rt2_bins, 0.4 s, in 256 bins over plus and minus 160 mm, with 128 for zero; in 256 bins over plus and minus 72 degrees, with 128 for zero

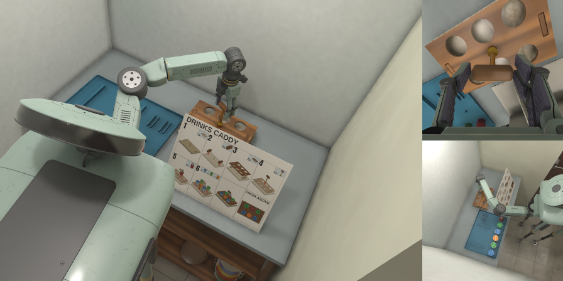R 765 -188 177, 0 0 -100, -61 -80 0, 67. Base. Camera -225 -311 1219, 61 9 -79, 30 -94 13

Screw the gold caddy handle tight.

0 128 128 128 128 128 127 143 128 128 128
